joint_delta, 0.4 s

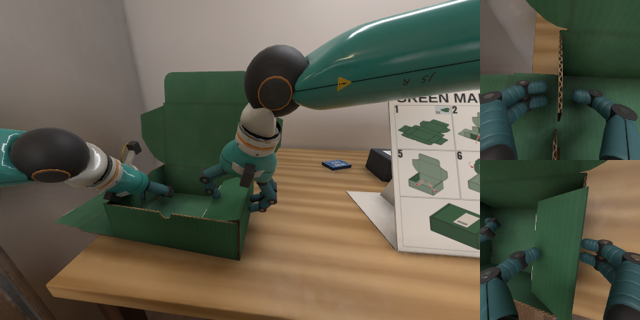R joints 85 30 -81 94 -118 63 -5, 485 63 60, 31 26 -91, 9 -96 -25, 59, tips 0 -39 137, 12 38 137, -12 37 138. L joints 38 61 -48 109 -156 55 -30, 542 278 21, 70 -4 -71, -7 -100 -1, 33, tips 0 25 130, 12 -25 131, -12 -25 131. Torso joints 480. Base. Head 8 23. Camera 200 12 271, 91 13 -39, 14 -99 0

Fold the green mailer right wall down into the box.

R501499500499500501500498t500501500i500498500m500500500 L486495504502470489513490t500496500i500508500m500508500 B500500500 E499500
